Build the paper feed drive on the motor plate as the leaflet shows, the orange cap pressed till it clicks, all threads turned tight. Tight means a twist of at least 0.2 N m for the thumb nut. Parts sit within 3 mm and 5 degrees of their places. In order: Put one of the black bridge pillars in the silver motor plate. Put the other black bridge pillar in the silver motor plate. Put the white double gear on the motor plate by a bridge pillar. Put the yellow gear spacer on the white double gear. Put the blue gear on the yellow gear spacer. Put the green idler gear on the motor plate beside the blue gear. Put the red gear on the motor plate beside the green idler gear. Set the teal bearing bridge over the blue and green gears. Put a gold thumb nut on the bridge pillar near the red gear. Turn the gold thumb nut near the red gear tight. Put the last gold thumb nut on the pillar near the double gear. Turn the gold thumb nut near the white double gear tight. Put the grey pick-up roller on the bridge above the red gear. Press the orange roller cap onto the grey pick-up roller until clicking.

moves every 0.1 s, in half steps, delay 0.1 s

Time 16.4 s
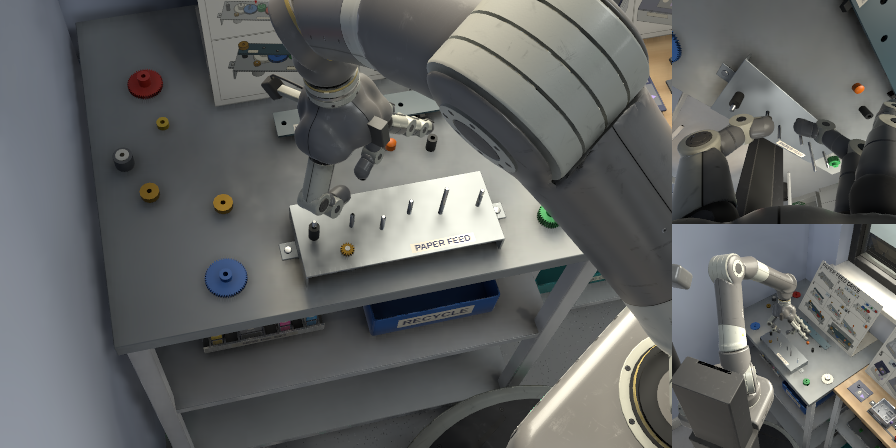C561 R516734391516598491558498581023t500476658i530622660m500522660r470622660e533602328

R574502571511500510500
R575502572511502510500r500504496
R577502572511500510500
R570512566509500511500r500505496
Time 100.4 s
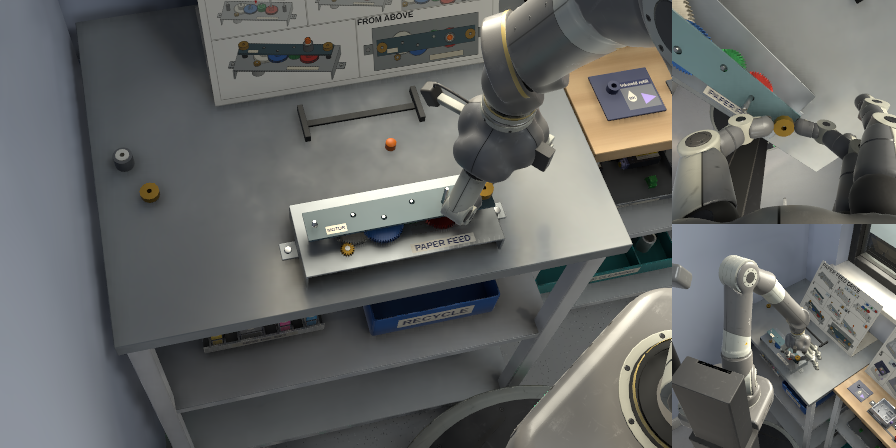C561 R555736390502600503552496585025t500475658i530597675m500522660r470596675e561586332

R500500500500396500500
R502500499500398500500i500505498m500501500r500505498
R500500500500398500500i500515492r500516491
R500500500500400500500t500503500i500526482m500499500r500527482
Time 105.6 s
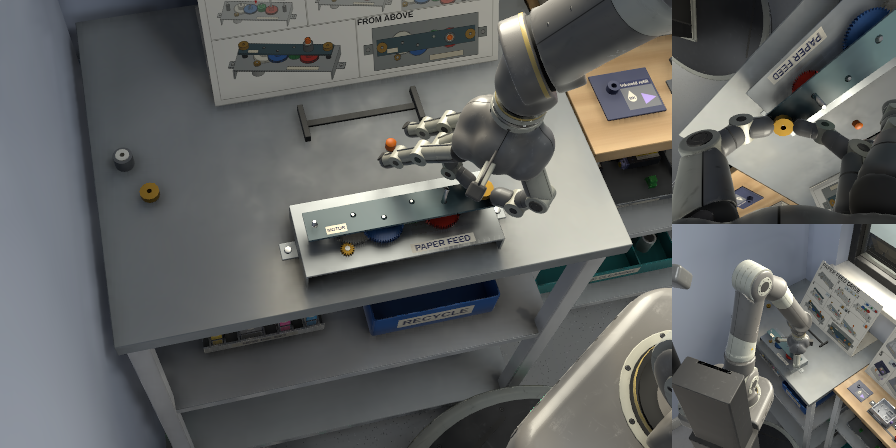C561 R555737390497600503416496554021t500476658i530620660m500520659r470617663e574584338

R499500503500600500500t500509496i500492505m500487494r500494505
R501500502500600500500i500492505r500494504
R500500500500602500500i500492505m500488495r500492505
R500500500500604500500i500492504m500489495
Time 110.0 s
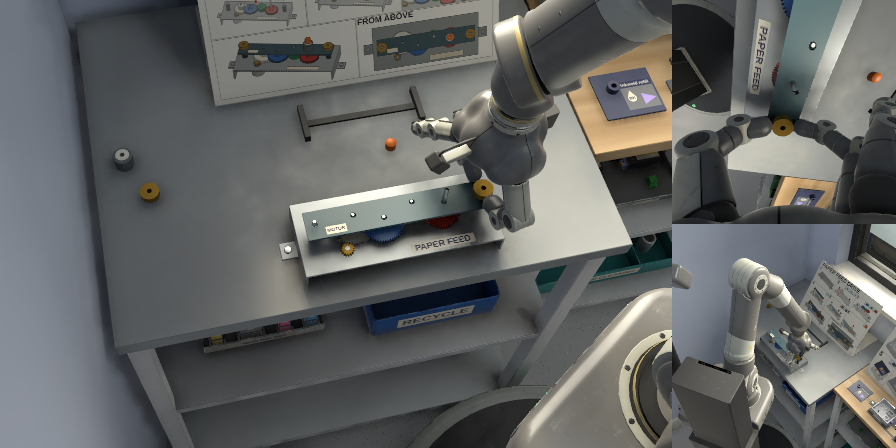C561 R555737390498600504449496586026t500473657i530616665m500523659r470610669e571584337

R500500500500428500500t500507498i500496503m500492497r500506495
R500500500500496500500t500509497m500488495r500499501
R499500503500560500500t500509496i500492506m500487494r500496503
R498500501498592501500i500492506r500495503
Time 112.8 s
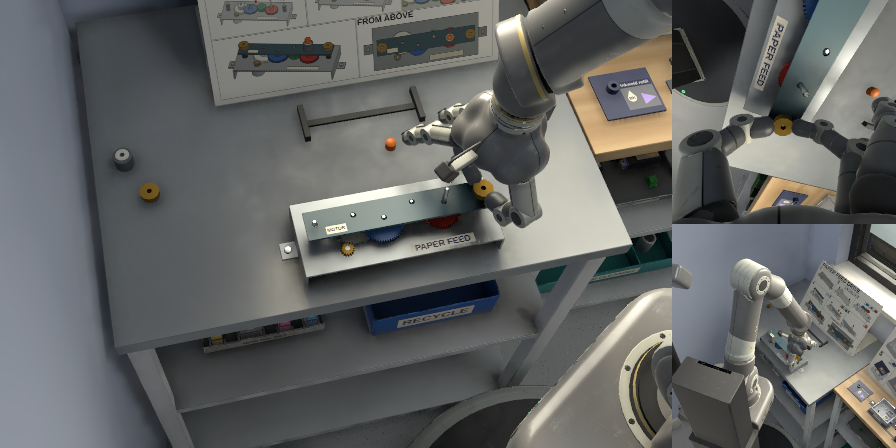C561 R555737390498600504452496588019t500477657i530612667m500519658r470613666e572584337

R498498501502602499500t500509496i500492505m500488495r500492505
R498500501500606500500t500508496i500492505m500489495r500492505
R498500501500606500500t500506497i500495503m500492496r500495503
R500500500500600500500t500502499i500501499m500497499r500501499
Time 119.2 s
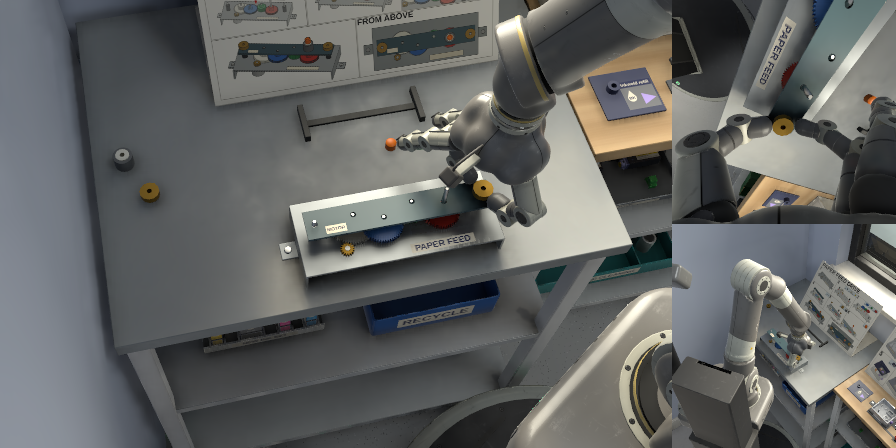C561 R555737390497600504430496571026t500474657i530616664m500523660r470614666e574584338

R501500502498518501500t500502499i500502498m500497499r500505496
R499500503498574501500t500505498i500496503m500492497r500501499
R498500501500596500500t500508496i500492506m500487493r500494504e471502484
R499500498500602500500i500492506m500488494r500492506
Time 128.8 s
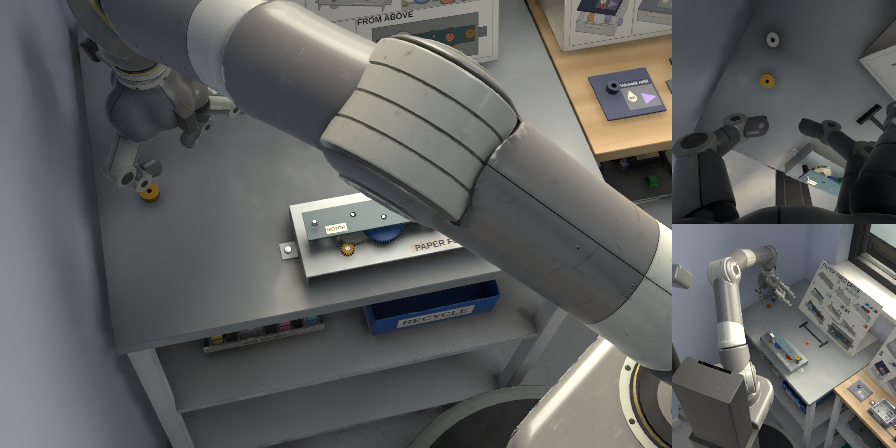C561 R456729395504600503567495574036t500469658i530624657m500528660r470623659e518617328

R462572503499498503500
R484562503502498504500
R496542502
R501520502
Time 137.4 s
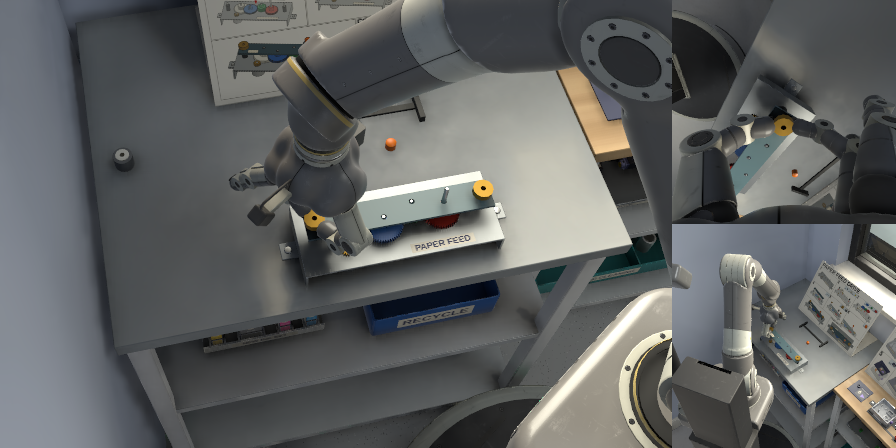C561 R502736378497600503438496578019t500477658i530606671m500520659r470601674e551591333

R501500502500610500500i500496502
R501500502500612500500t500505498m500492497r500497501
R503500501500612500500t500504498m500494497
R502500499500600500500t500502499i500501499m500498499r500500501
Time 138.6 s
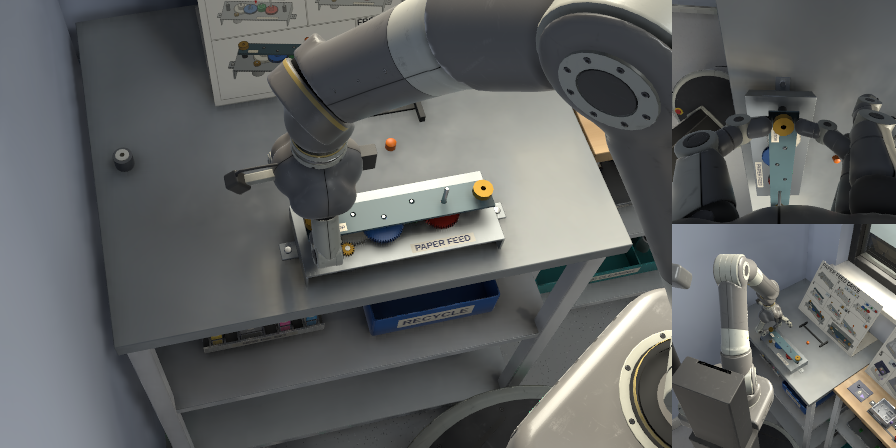C561 R502736378499600504468496595027t500473657i530600675m500523660r470598675e547592329

R500498500500394500500i500515490r500516490e519496524
R502500499500396500500i500521485r500516490
R499500498500396500500i500516488r500515489
R500500500500396500500i500511492r500511491
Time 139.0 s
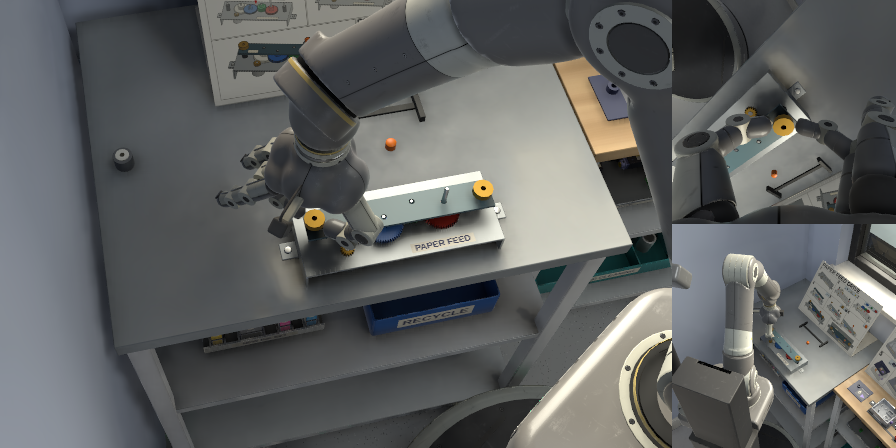C561 R502736378496600502409496541028t500473657i530612667m500524660r470615665e552591335

R500500500500396500500t500501500
R500500500499396498500i500505495r500504496
R500500500499396498500i500505496r500502498
R500500500498394501500
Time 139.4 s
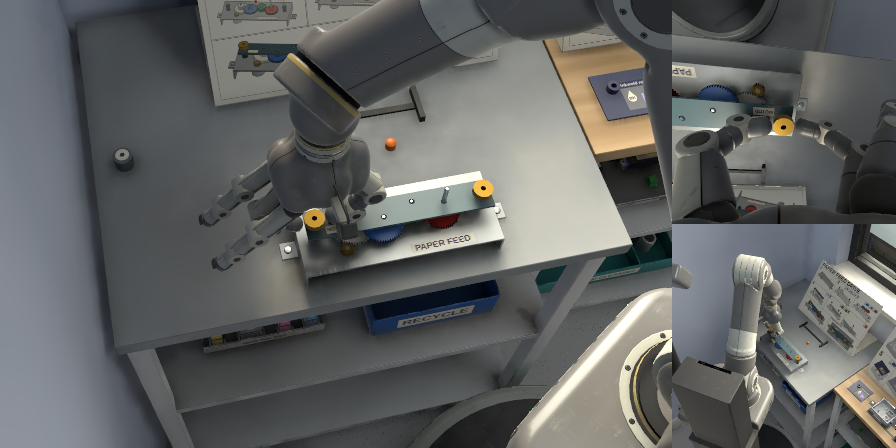C561 R502736377497600499407497462028t500473657i530621660m500524660r470624658e556591342

R500500500498394501500
R502500499500394500500t500502500m500498500
R502500499500404500500i500499501m500496499r500499501
R500500500500422500500i500500499m500498500r500501500
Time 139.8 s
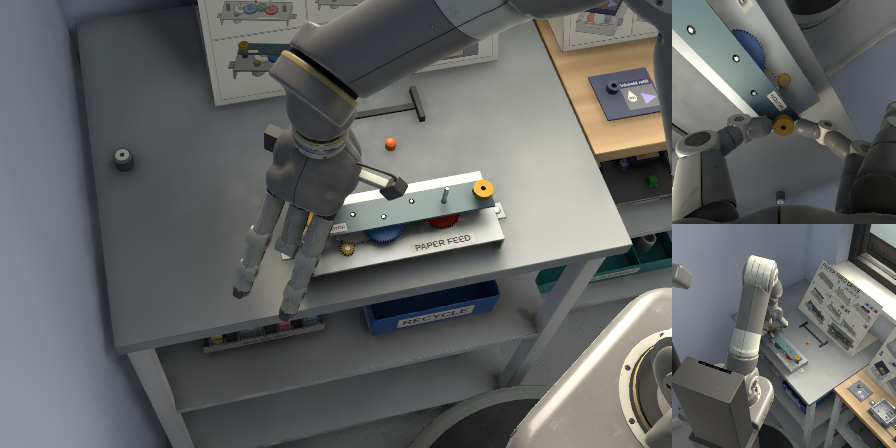C561 R502736377498600497464496407026t500474657i530625657m500523660r470624657e560592349

R500500500500454500500t500503499i500499501m500496498r500499501
Rt500505498i500493505m500492496r500493506
Ri500493506
Rt500505498i500492506m500493497r500492506
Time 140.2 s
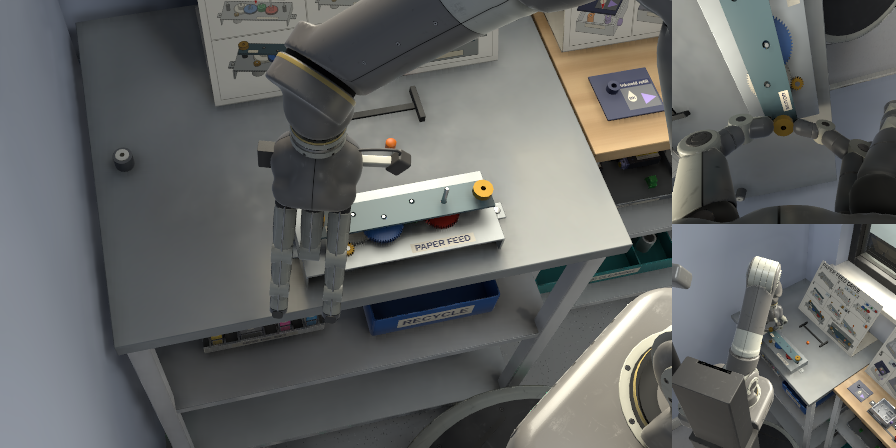C561 R502736377500600496492496400022t500476657i530621660m500521659r470621660e561593351

R500500500500506500500t500505498i500492506m500492497r500492506
R500498500500534500500t500508497i500492506m500488495r500492506
R500498500500566500500t500509496i500492505m500487494r500492505
R500500500500590500500t500509496i500492505m500486494r500492505
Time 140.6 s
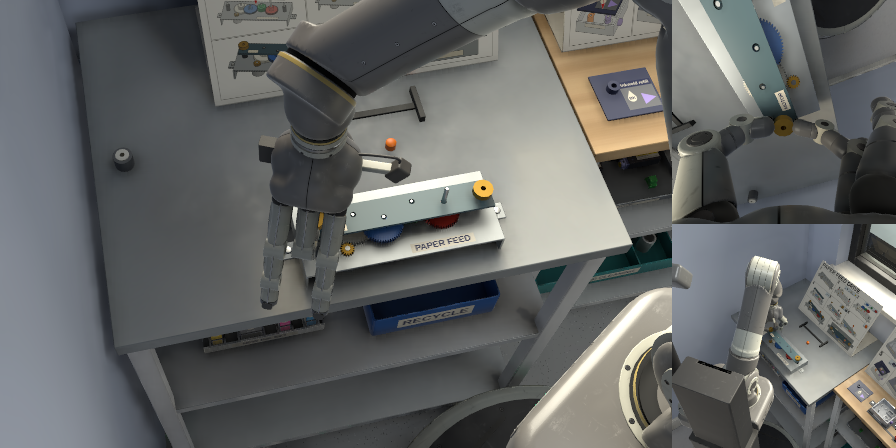C561 R502736377499600496474496404020t500477657i530611667m500520659r470612667e561593351

R500500500500604500500t500509496i500492505r500492505
R500498500500608500500i500492505r500492505
R500498500500608500500t500508497i500492504m500488495r500492504e482494464
R501500502500606500500
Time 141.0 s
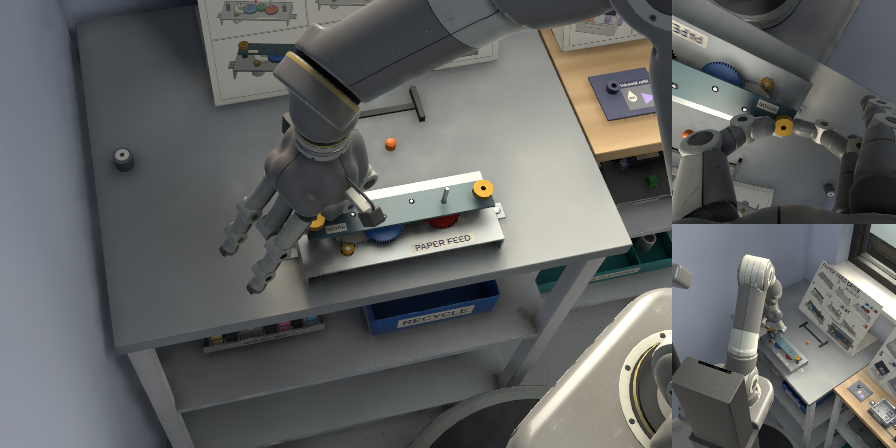C561 R502736377497600498413496451019t500477657i530602673m500520659r470602673e558591345

R499500503500604500500t500507497i500496502m500489495r500496502
R501500502500604500500t500506497i500496502r500496502
R500500500500604500500m500490496
R500500500500604500500m500491496
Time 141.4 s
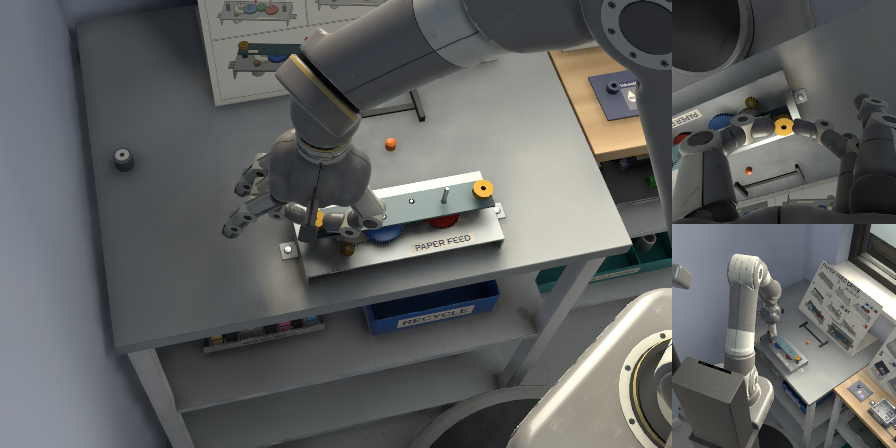C561 R502736378496600501404496529019t500477657i530596676m500520659r470596676e554591338

R500500500500604500500i500499500r500499500
R500500500500606500500t500505498
R501500502500608500500
R501500502500608500500
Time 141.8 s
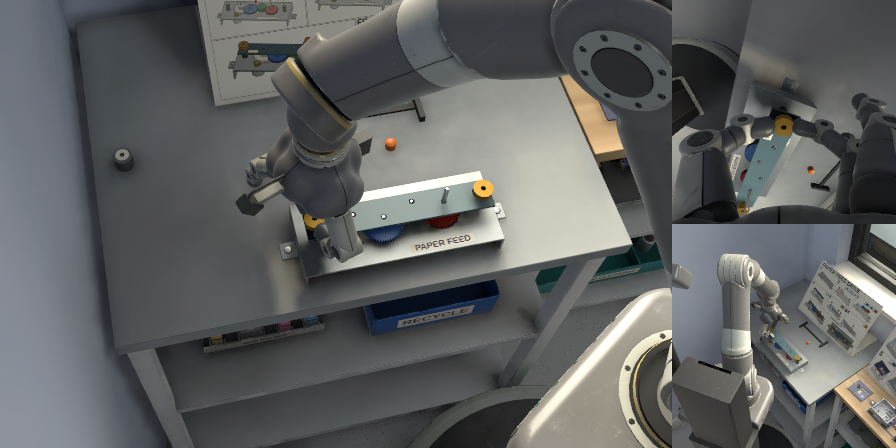C561 R502736378498600503455496589019t500477657i530594676m500520659r470594676e550591332

R500500500500612500500
R501500502500612500500t500504498m500494497
R501500502499600498500t500501499m500498499e467514464
R500500500500574500500t500499500m500501500
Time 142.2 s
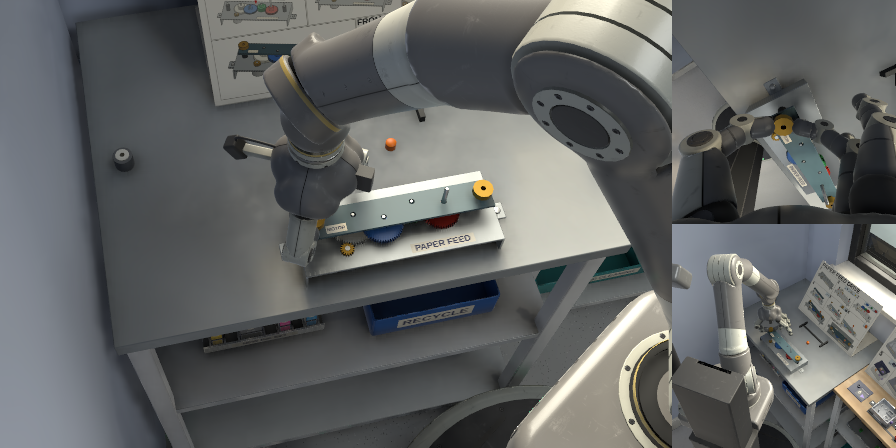C561 R502736378501600503537496593020t500477658i530594676m500520659r470594676e544593325

R500500500502512499500t500498500m500502500
R502500499500448500500t500497500m500503500
R500500500500408500500
R501500502500390500500
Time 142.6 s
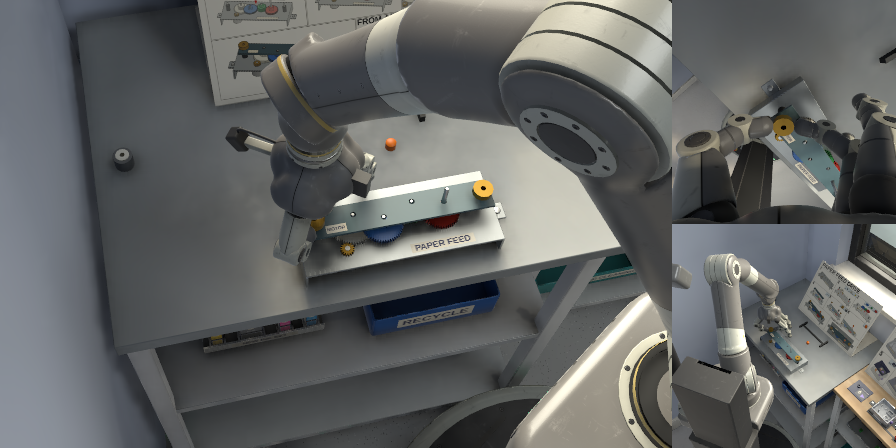C561 R502736378501600504532496595025t500474658i530594676m500522660r470594676e542594323

R500500500500386500500t500499500
R500500500500388500500i500514493m500501500r500514493
R500500500500392500500i500520489r500520489
R500498500500394500500i500520488r500520488
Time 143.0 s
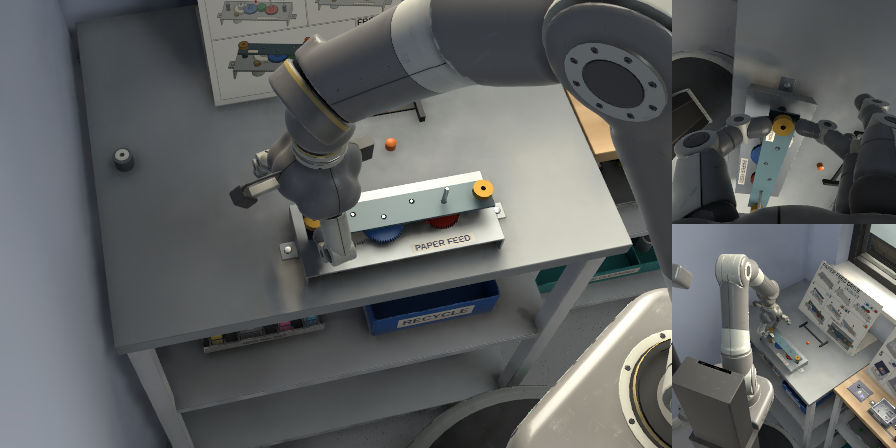C561 R502736378498600504449496586027t500473657i530601673m500524660r470601673e548592330

R500500500500394500500i500516489r500516489
R500500500500396500500i500512491r500512491
R500500500499396498500
R500500500499396498500i500504496r500504496
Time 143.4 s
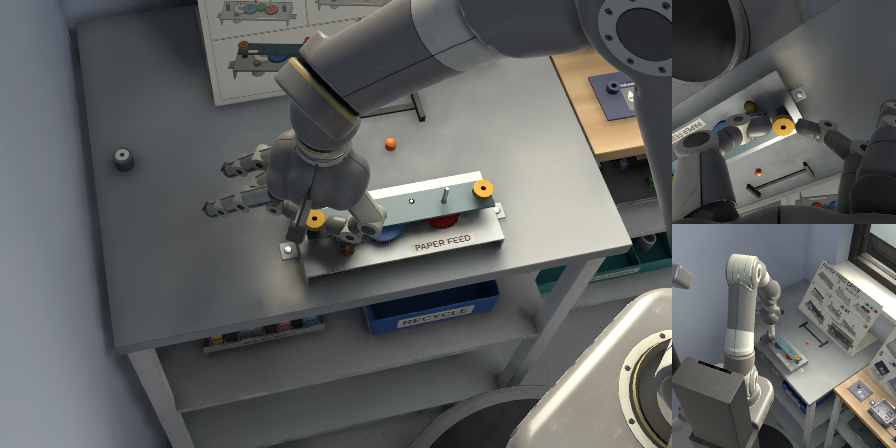C561 R502736378496600502402496522028t500473657i530622659m500524660r470622659e554591337

R500500500498396501500
R502500499498396501500
R502500499500396500500i500505496
R500500500500394500500i500505496r500503497
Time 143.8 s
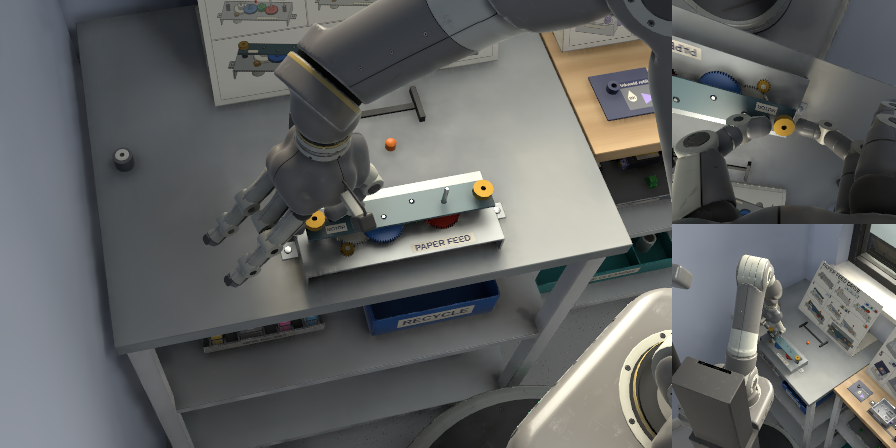C561 R502736377497600498417496445028t500473657i530620661m500524660r470620661e558591344

R500500500500394500500t500503500i500504496m500498500r500505496
R500500500500404500500i500501499m500497499r500504496e509506520
R500500500500426500500i500501499m500497500r500505496
R500500500500488500500t500504501m500496501
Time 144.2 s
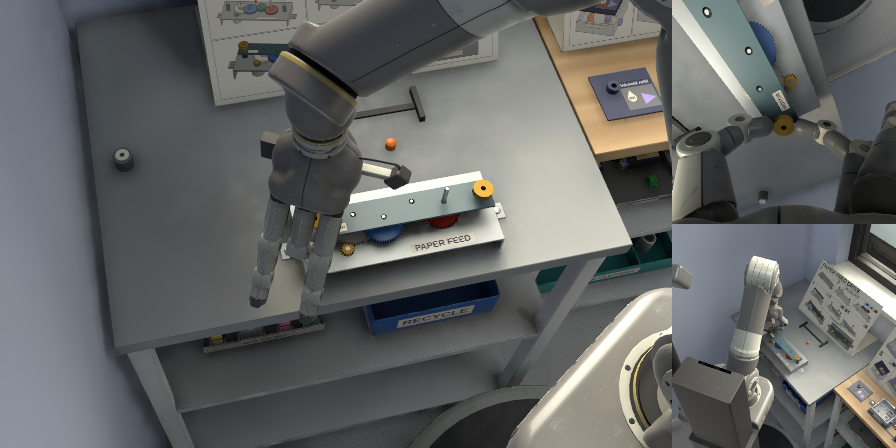C561 R502736377499600496478496403025t500475657i530624658m500522659r470621661e561593350

R500500500500552500500t500502499i500498501m500496499r500503497
R500500500500590500500t500505497i500494505m500490495r500498501
R500500500500606500500t500508495i500493506m500486492r500494505
R500500500500608500500i500492506r500493506
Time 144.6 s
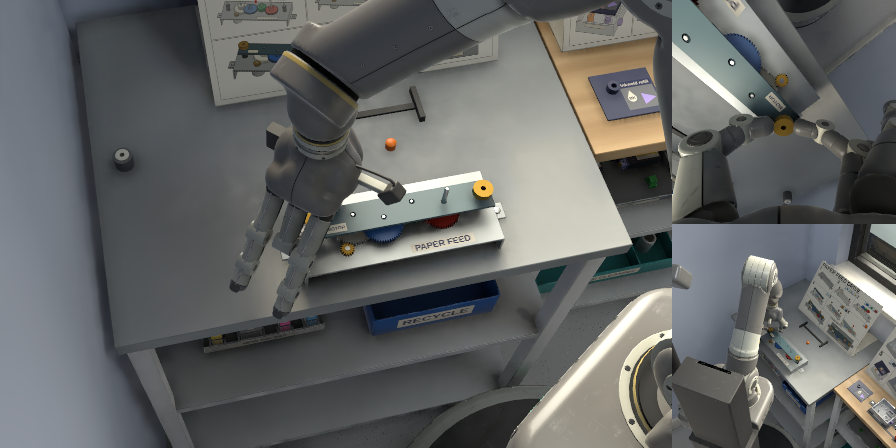C561 R502736377498600497440496420021t500476657i530621660m500521659r470618663e560592348

R500498500500606500500t500509496i500492506m500486493r500494504
R499498503500606500500i500492506m500486494r500495503
R499498503500604500500i500492505r500496503
R500498500500604500500i500492505r500493504
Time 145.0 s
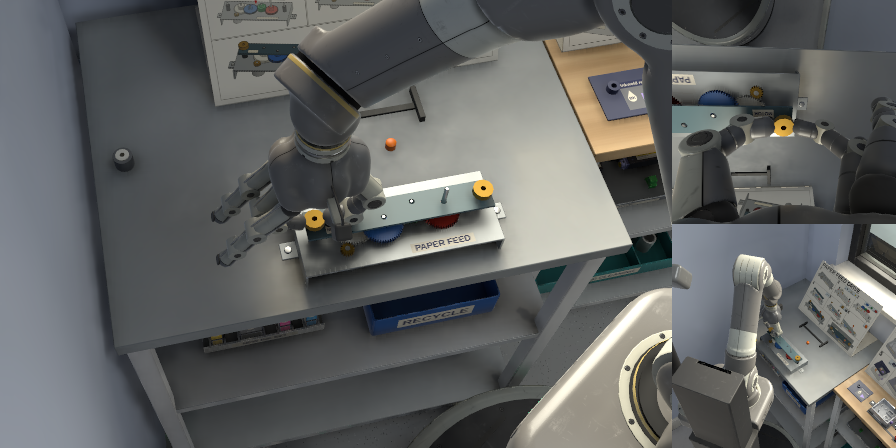C561 R502736377496600500401496489020t500477657i530612667m500520659r470610669e556591342

R501498502500606500500i500492505
R501498502500606500500t500508497i500492505m500487494r500497502
R501500502500604500500i500492504m500488494r500496502e473502464
R501500502500604500500t500507497
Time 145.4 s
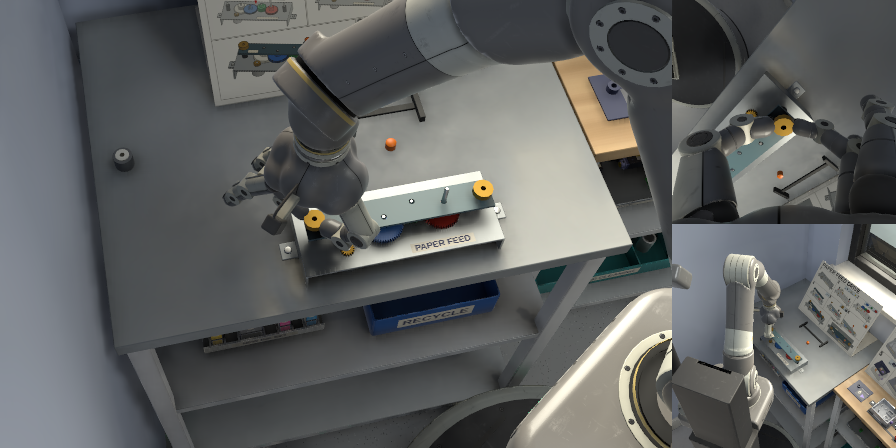C561 R502736378497600502424496564020t500477657i530602673m500520659r470605672e552591336

R500500500500606500500i500496502m500489495r500498501
R501500502500610500500i500497501r500498501
R501498502500612500500i500497501r500497501
R501500502502612499500t500505498i500498501m500492497r500498501
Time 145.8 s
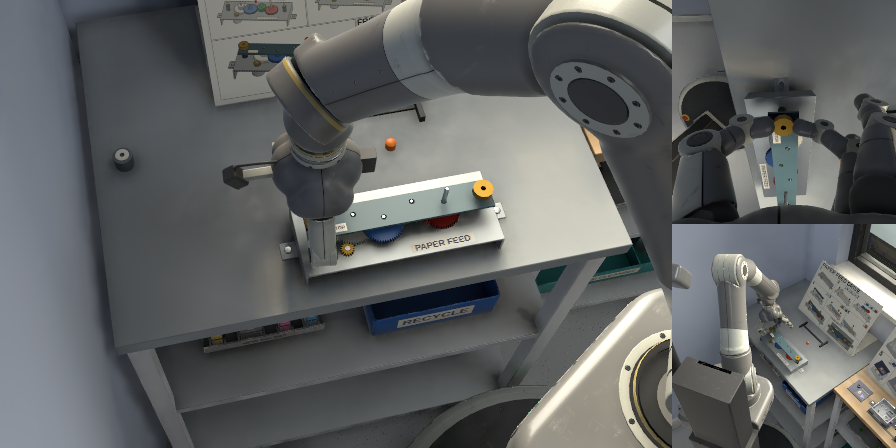C561 R502736378500600504496496600020t500477657i530596676m500520659r470601674e546592328

R503500501500600500500t500502499i500501500m500497499r500501500
R502498499500574500500t500499500i500502499m500501500r500503499
R500500500500512500500t500498500m500502500
R500502500500448500500t500498499m500503499
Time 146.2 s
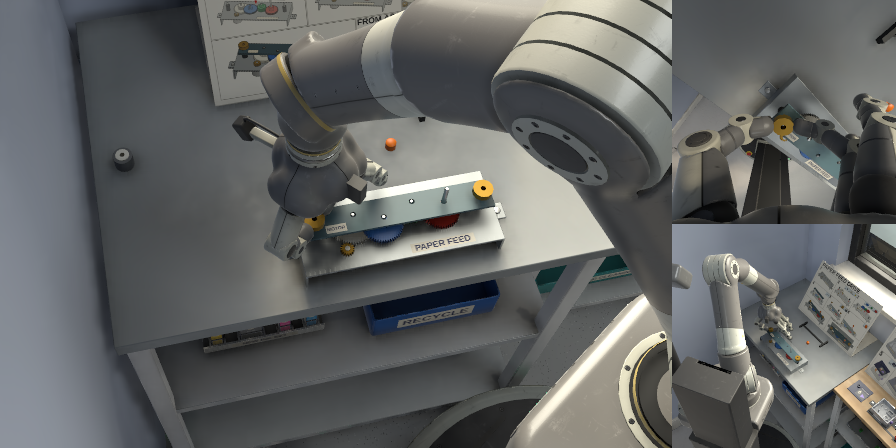C561 R502736378502600503556496583023t500475658i530596676m500521660r470601674e541594322

R501500502500408500500
R500500500500390500500m500501500
R499500498500386500500t500499500
R500500500500388500500
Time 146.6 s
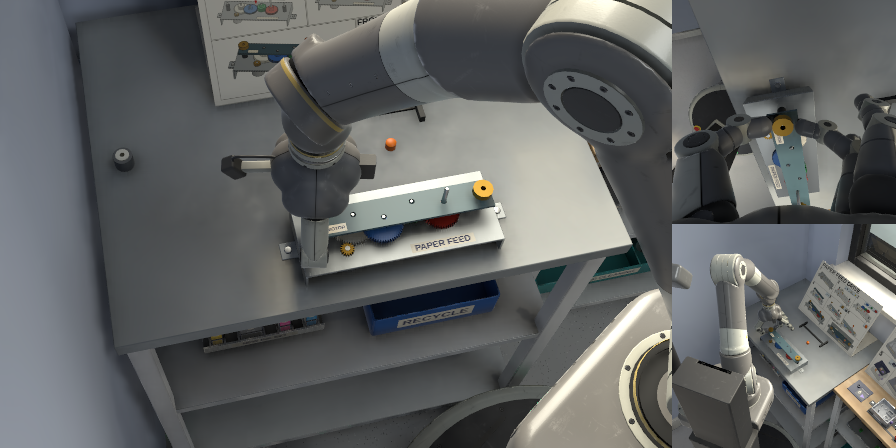C561 R502737378500600504489496599027t500474657i530597675m500523659r470601674e545593327

R500500500500392500500i500508496r500507496
R500498500500394500500i500515492m500501500r500512492
R500498500500396500500i500516490r500516489
R502500499500396500500t500500501i500516489r500514489
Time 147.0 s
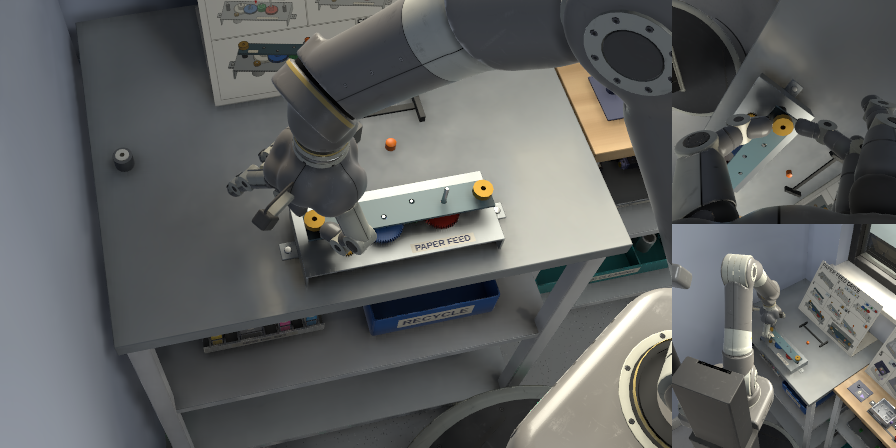C561 R502736378497600503419496558027t500473657i530607670m500524660r470609669e551591334

R502500499499396498500i500513490r500511491
R500500500499396498500r500507494
R500500500498396501500i500506495
R500500500498396501500r500503498
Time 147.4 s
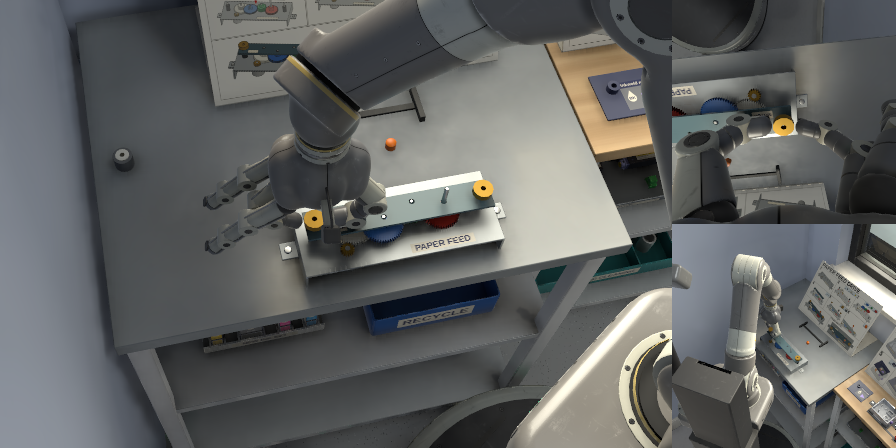C561 R502736377496600500402496481028t500473658i530621659m500524660r470623659e556591341

R500500500500396500500
R500500500500394500500e510506524
R500500500500394500500t500503500i500501499m500497501
R500500500500404500500t500503499i500500501m500496499
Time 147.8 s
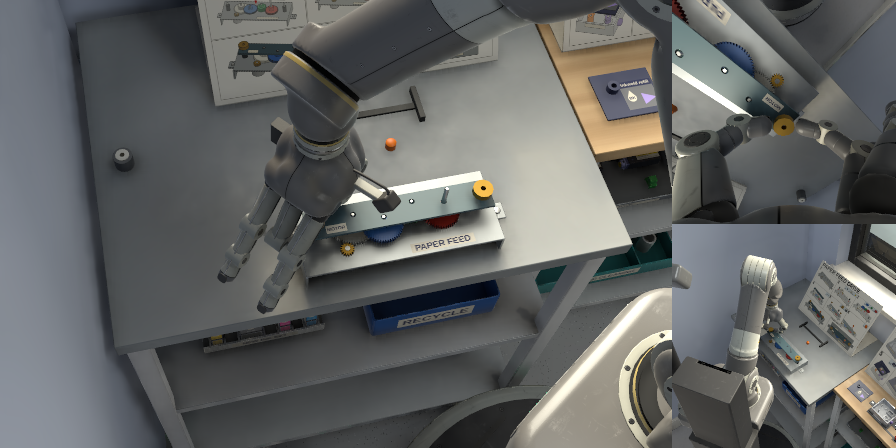C561 R502736377498600497446496416028t500473658i530624657m500524660r470623658e559592347

R500500500500422500500t500502500i500501500m500498500
R500500500500454500500t500503499i500499502m500496498r500500499
R500500500t500504498i500493506m500493497r500496503
Ri500491507r500492506
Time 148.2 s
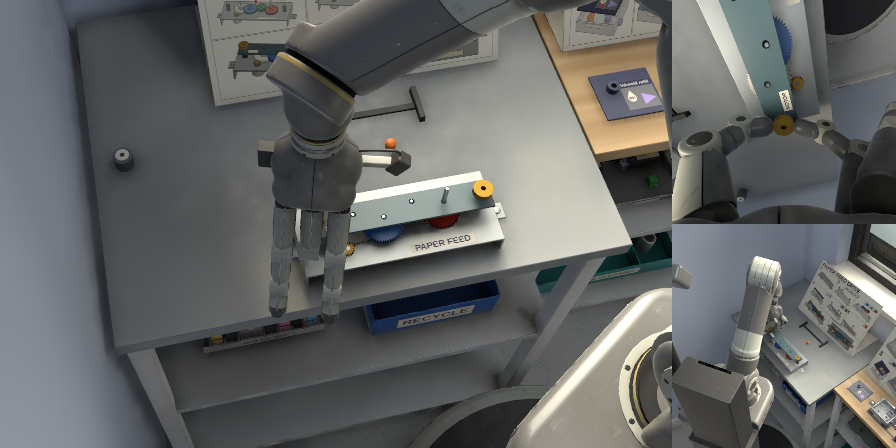C561 R502736377499600496492496400022t500476658i530623658m500521659r470621660e561593351

Ri500492506r500493506
R500500500500506500500t500504499i500492506r500496503
R500500500500534500500t500507498i500492505m500490496
R500500500500566500500t500509496i500492505m500486494r500499501
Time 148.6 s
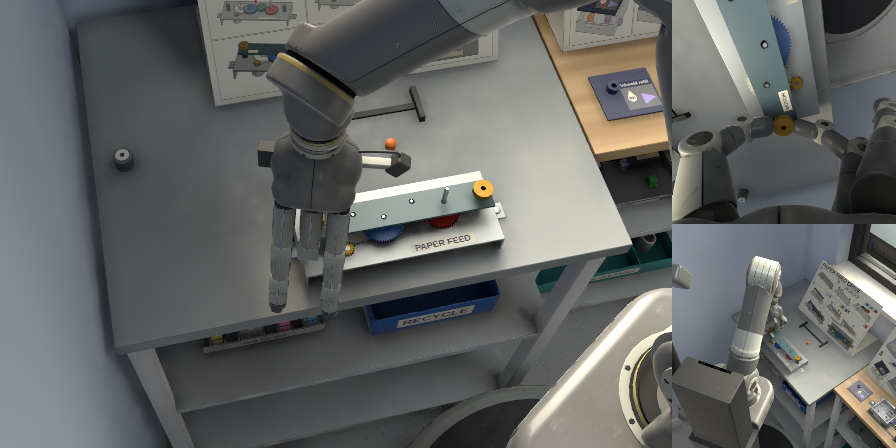C561 R502737377499600496486496401020t500477657i530613666m500520659r470611668e561593351

R500500500500590500500i500492505r500497502
R500500500500604500500i500492505
R500498500500608500500t500508497i500492505m500488495
R500498500500608500500t500507497i500492504m500489495
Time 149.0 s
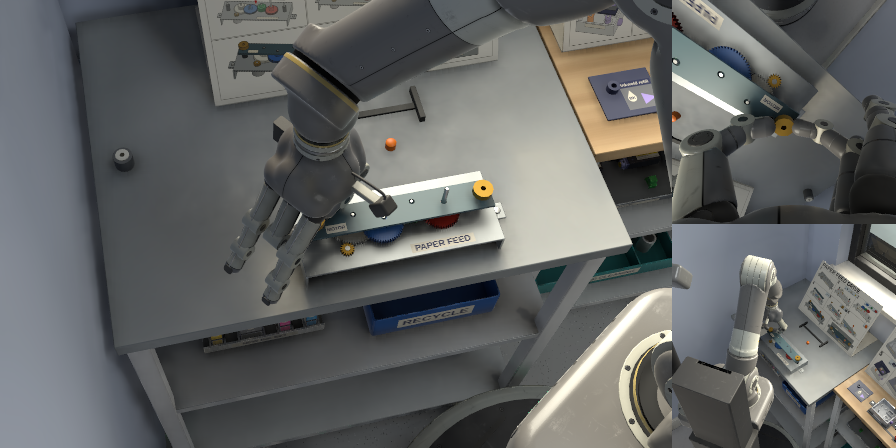C561 R502737377497600498425496434019t500478657i530603672m500519659r470606671e559592347

R500500500500606500500t500506498m500490496
R500500500500604500500i500496502m500491496
R500500500500604500500t500505498i500497501
R500500500500604500500m500492497
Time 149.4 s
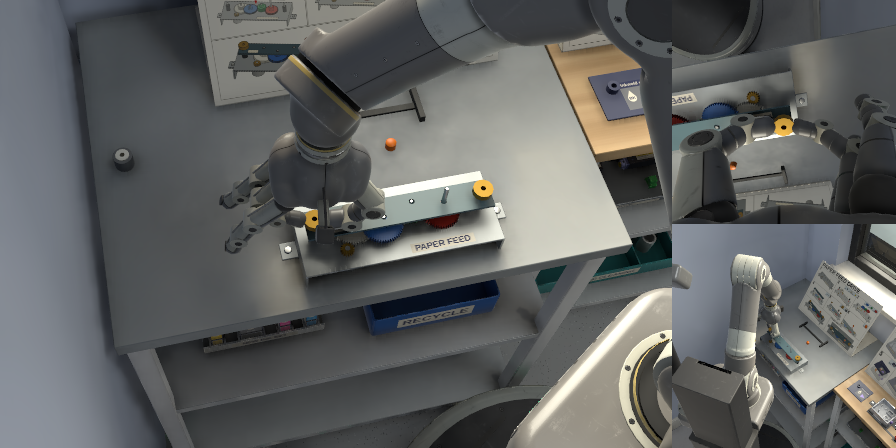C561 R502736377496600500400496509019t500478658i530597675m500520659r470605672e555591341

R500500500500604500500
R501500502500604500500t500505498m500493497e473502464
R501500502500606500500
R500500500500608500500t500504498
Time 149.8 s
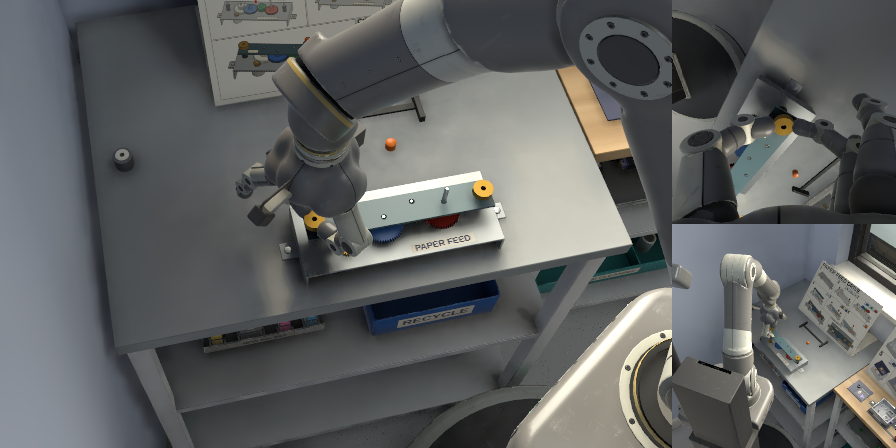C561 R502736378498600503438496578019t500477658i530595676m500520660r470605672e551591334

R501500502500608500500
R501500502500612500500
R500500500502612499500t500503499m500495498r500502499
R500500500500600500500t500501499m500498499r500501500
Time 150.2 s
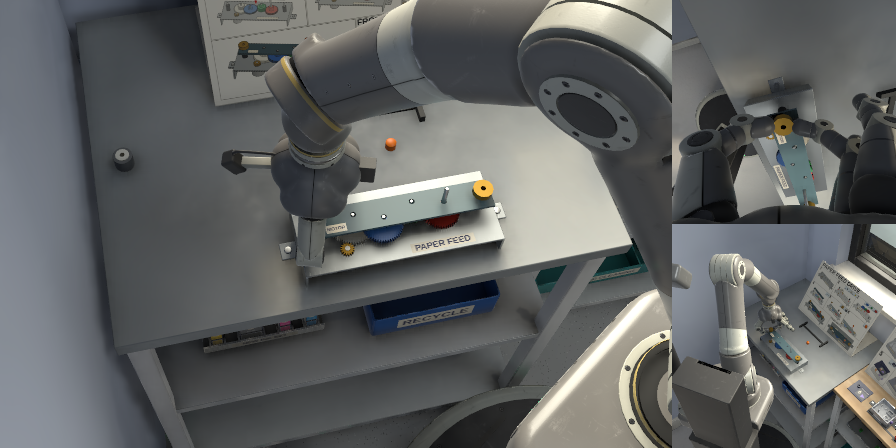C561 R502736378501600504518496598020t500477658i530595676m500520660r470605672e545593326

R500500500500574500500t500499500m500501500
R501500502500512500500t500498500m500502500
R501500502500448500500t500497500m500503500
R500500500500408500500m500503500
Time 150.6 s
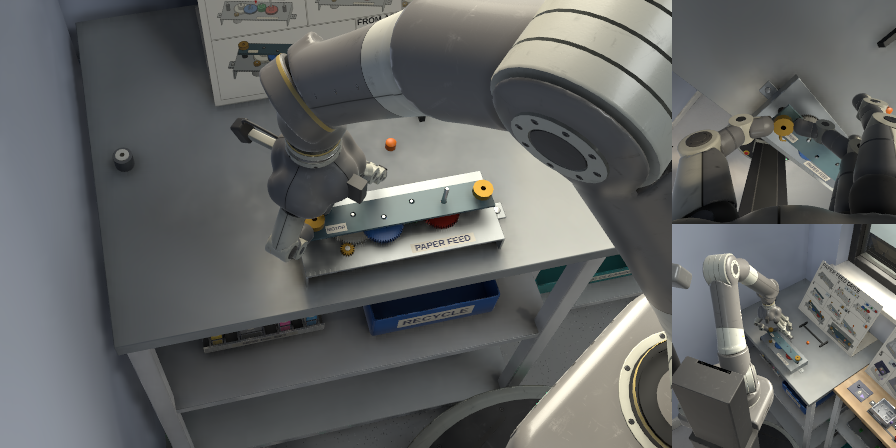C561 R502736378502600503548496588023t500475658i530595676m500522660r470605672e541594322

R502502499500390500500t500498500i500502499r500502499
R500500500500386500500
R500498500500388500500i500513493r500509494
R500500500500392500500i500520488r500513491
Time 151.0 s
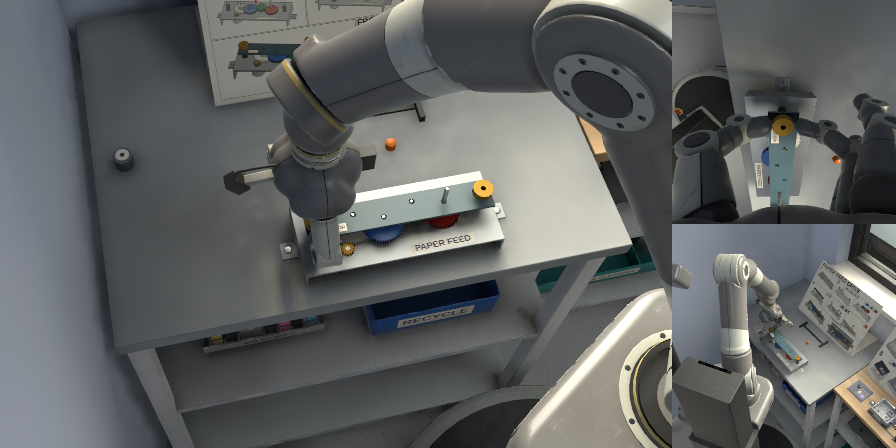C561 R502737378499600504468496595028t500473658i530596675m500524660r470606671e547592329

R500500500500396500500i500520488r500512491
R500500500500396500500i500516489r500510492
R500500500500396500500r500508493
R500500500500396500500i500506495
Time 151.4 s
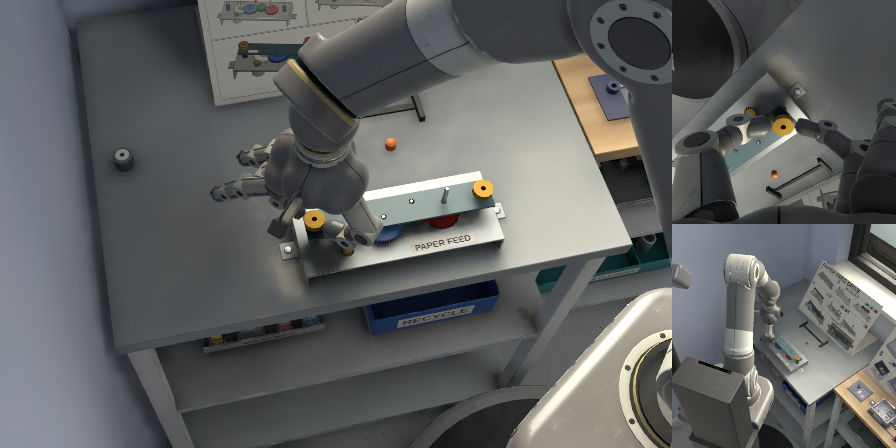C561 R502737378496600502409496541028t500473658i530619661m500524660r470620661e552591336

R500500500497396499500i500504497r500504496
R502500499497394499500r500504496
R500500500500396500500i500501499r500505496
R500500500500396500500r500503497
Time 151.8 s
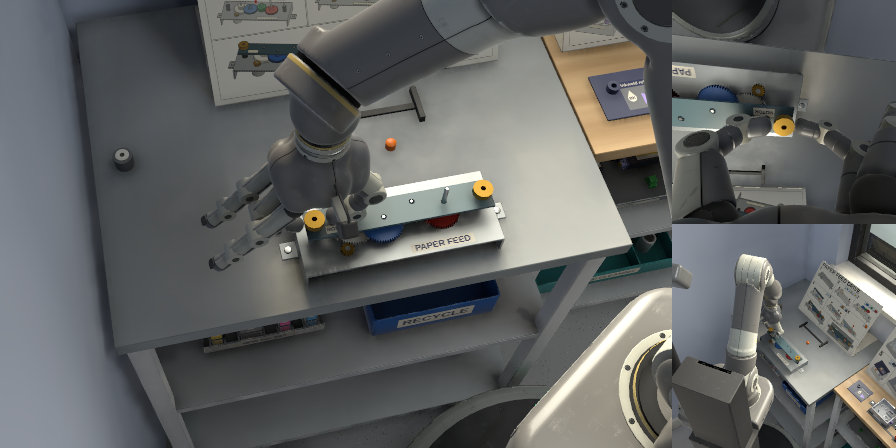C561 R502737377497600498407496462028t500473658i530625657m500524660r470621660e557591343

R500500500500392500500i500500499r500503497e512506523
R500500500500394500500t500503500m500498500
R499500498500404500500t500503499i500503497m500496498r500499500
R500500500500426500500t500503500i500505496m500497500r500501500
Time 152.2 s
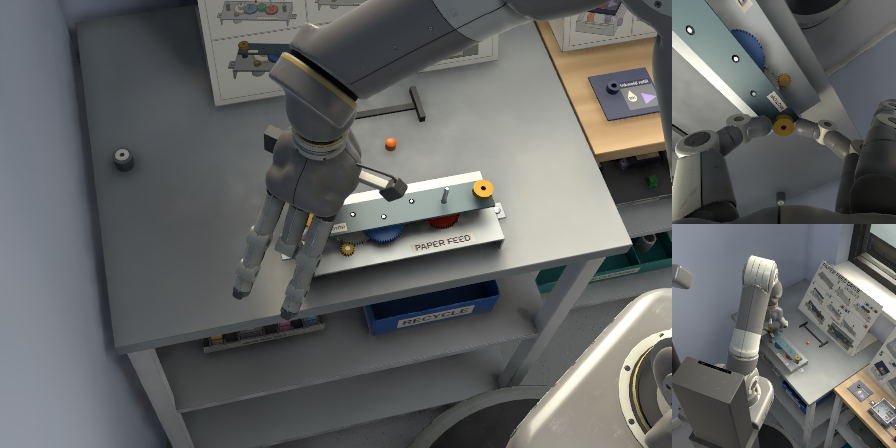C561 R502737377499600497463497407026t500474658i530620661m500523660r470624657e560592349

R500500500500488500500t500499500m500499500
R500500500500552500500t500503499i500503497m500495499r500499502
R500500500500590500500t500506497i500498502m500489495r500494505
R500500500500606500500t500509496i500493505m500486493r500493506
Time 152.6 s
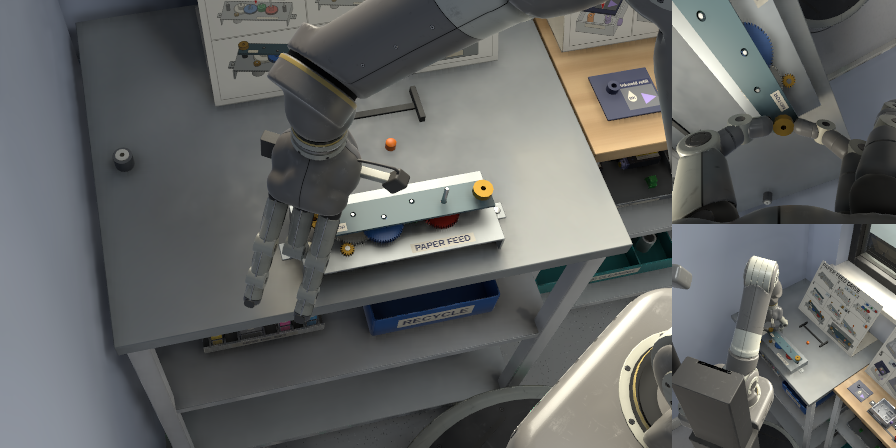C561 R502737377498600497458496409023t500475658i530621660m500521660r470624658e560593350

R501498502500608500500i500492506r500492506
R501498502500606500500t500509497i500492506m500487494r500492506
R501498502500606500500i500492505r500492506
R500498500501606502500t500508497i500492505r500492505
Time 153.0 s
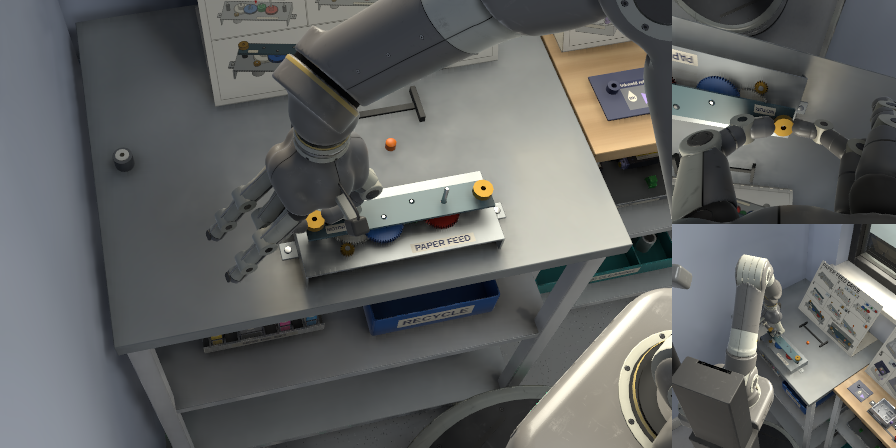C561 R502737377497600499405497469019t500478657i530612667m500519659r470614665e557592344

R500498500501604502500t500507497i500492505m500488495r500492505
R500498500500604500500t500506497i500492505m500489495r500492505
R501500502500606500500t500505498i500493504m500490496r500492505
R501500502500604500500m500491496r500492505e474502465
